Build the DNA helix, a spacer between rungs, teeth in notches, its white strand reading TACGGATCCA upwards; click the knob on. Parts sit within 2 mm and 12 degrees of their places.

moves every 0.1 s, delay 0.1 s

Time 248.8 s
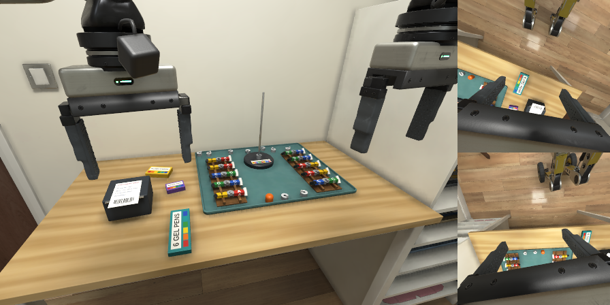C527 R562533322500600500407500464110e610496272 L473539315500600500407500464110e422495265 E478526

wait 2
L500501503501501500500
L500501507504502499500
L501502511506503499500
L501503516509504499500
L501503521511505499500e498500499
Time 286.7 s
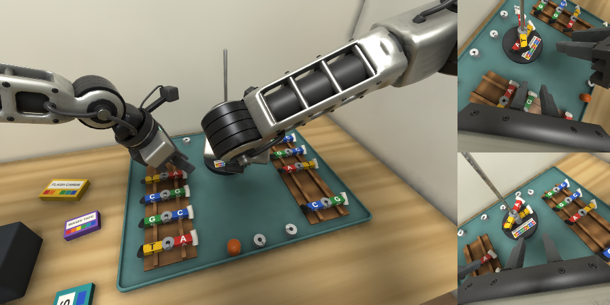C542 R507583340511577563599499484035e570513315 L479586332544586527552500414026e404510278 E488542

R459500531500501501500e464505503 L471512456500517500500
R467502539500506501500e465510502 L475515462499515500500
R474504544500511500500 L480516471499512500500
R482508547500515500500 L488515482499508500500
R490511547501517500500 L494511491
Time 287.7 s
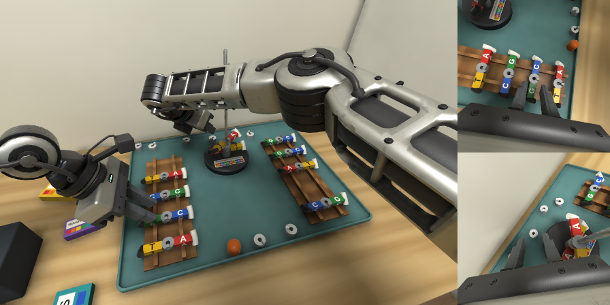C542 R488592380535577554585499447035e529532314 L464595311549586513525500403026e386519261 E488542

R509513516
R507507509
R504502504500500500500
hold
hold
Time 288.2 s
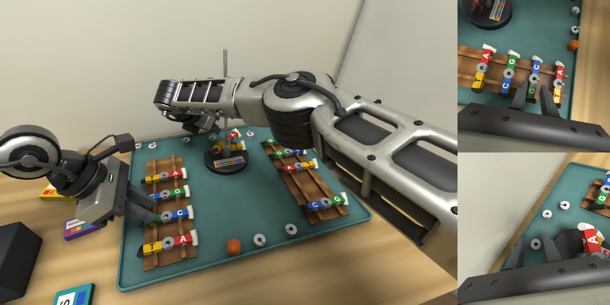C542 R491597386535577554584500446035e526538313 L464595311549586513526500403026e386519262 E488542

hold
R500508501
R500516501
R499517501
R499512501
R500509500
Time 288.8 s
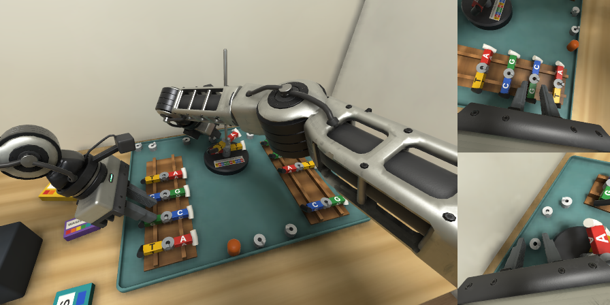C542 R491602386535577554584500445035e524541311 L464595311549586513526500403026e386519261 E488542

R500506500
R500503500
hold
R500500500500500500466
R500500500
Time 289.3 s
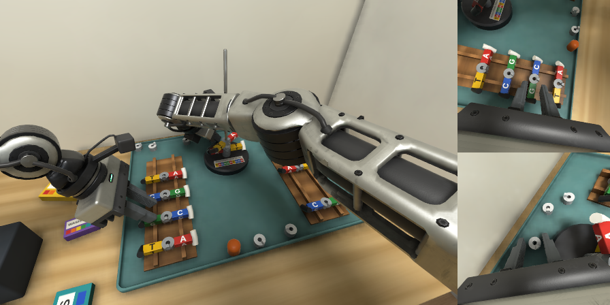C542 R491605387535577554584500446035e523543311 L464595311549586513526500403026e386519262 E488542

hold
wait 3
R500499500
R500494500
R500489500
R496484502500497500500
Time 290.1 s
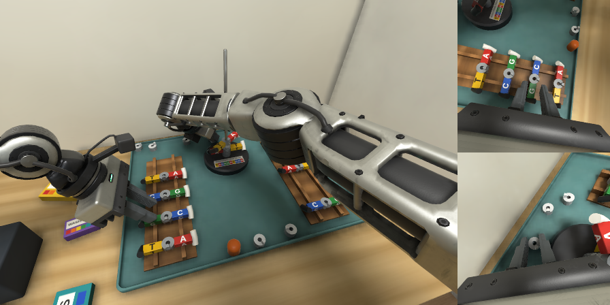C542 R491604386535577554584500446022e524543311 L464595311549586513526500403026e386519261 E488542

R492481504500493500500
R488477507500489500500
R485474509500485500500
R484470509500483500500
R485468508500482501500
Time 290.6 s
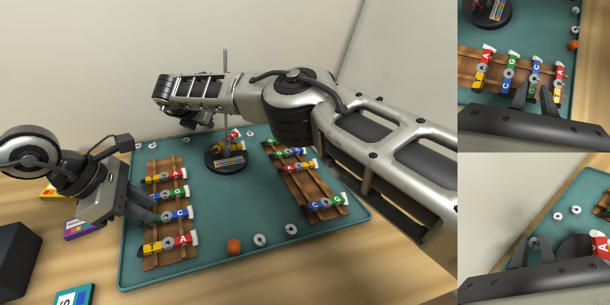C542 R485591390524577559593499463022e527534313 L464595311549586513526500403026e386519261 E488542

R488466506500481501500
R490466505500481500500
R492465503500481500500
R494465502500482500500
R497465501500482500500
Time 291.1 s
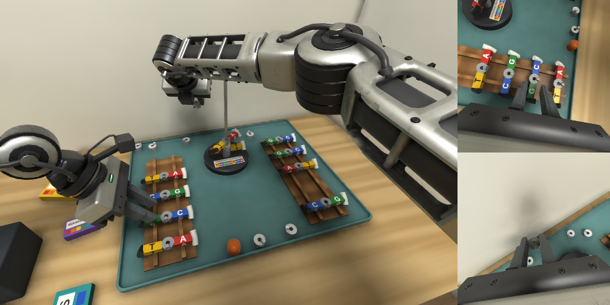C542 R479575392504577564600500494022e536525315 L464595311549586513526500403026e386519261 E488542

R498465500500481500500
R499465499500481500500
R500465497500482501500
R502466495500482500500
R504466494500481500500
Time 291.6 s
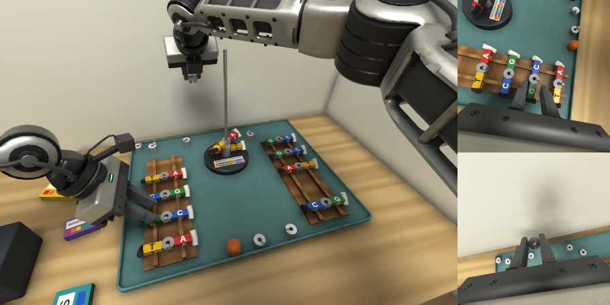C542 R478555392482577562596500528022e547516316 L464595311549586513526500403026e386519262 E488542

R506466493500481500500
R507468491500481500500
R509469489500481500500
R511470487500481500500
R514473484500482500500
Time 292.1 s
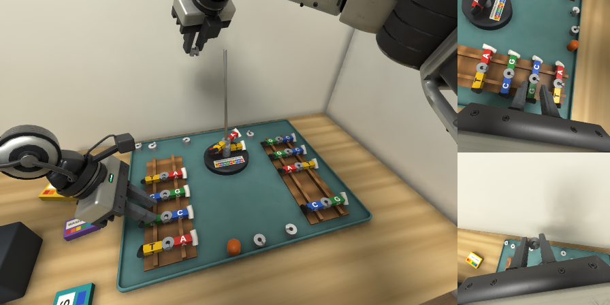C542 R482537387462576552580500560022e558511315 L464595311549586513526500403026e386519261 E488542

R516476481500482500500
R518481478500481500500
R519487476499482499500e525498495
R518494476499485499500
R516499478500488500500
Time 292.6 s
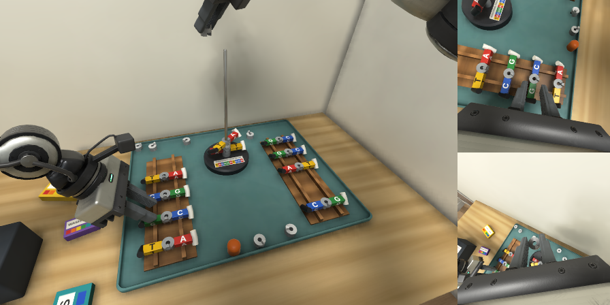C542 R491526376446576536556500583022e571510313 L464595311549586513526500403026e386519261 E488542

R512503484500492500500
R508504490
R503502494499499500500
hold
hold
